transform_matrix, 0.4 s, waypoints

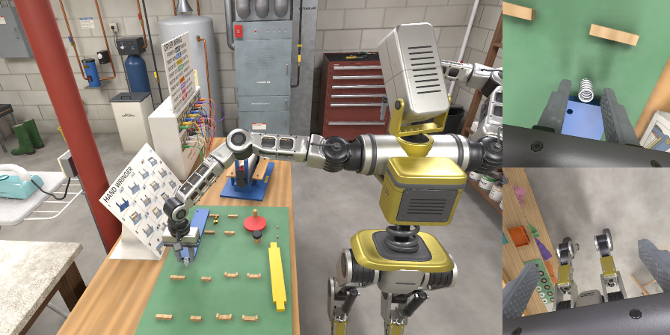R 395 -80 361, 0 0 -100, 0 -100 0, 110. L -87 707 42, 0 0 -100, 0 100 0, 34. Base. Camera -818 391 833, 86 9 -50, 8 -100 -4
right matrix: 1.000 0.000 0.000 0.395 0.000 -1.000 0.000 -0.080 0.000 0.000 -1.000 0.361; gripper: 0.110
left matrix: -1.000 0.004 -0.003 -0.087 0.004 1.000 -0.002 0.707 0.003 -0.002 -1.000 0.042; gripper: 0.034
base: 0.000 0.000 0.000

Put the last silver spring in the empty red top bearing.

right matrix: 1.000 -0.001 0.000 0.395 -0.001 -1.000 0.000 -0.080 0.000 0.000 -1.000 0.361
left matrix: -1.000 0.004 -0.003 -0.087 0.004 1.000 -0.001 0.707 0.003 -0.001 -1.000 0.034
base: 0.001 0.000 0.000
